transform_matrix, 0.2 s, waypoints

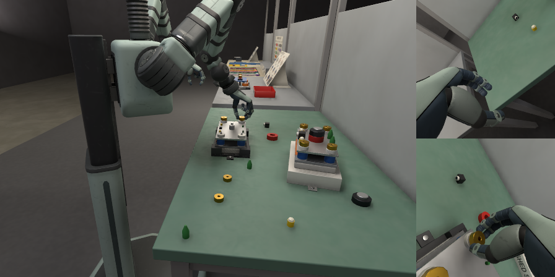R 424 -27 946, -1 -1 -100, 97 -24 0, 18, tips 13 23 104, 21 54 105, 5 54 105, -8 36 47. L 374 390 1015, 0 -1 -100, -94 34 -1, 37, tips 12 -15 105, 20 -64 105, 5 -64 105, -8 -34 55. Base. Camera -75 -910 1248, 35 86 -37, 93 -37 1
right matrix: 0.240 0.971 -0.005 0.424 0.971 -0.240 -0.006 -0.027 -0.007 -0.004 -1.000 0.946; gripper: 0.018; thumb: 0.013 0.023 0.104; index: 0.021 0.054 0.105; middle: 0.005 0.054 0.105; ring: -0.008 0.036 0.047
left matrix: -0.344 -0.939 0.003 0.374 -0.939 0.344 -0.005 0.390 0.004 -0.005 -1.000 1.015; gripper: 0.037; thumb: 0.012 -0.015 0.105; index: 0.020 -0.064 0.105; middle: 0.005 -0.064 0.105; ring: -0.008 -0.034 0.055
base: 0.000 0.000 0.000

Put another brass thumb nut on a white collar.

right matrix: 0.648 0.761 -0.003 0.425 0.761 -0.648 -0.008 -0.027 -0.008 0.003 -1.000 0.947; gripper: 0.004; thumb: 0.013 0.027 0.103; index: 0.021 0.052 0.105; middle: 0.006 0.053 0.105
left matrix: -0.344 -0.939 0.004 0.373 -0.939 0.344 -0.005 0.390 0.003 -0.005 -1.000 1.015; thumb: 0.012 -0.014 0.105; ring: -0.008 -0.034 0.054
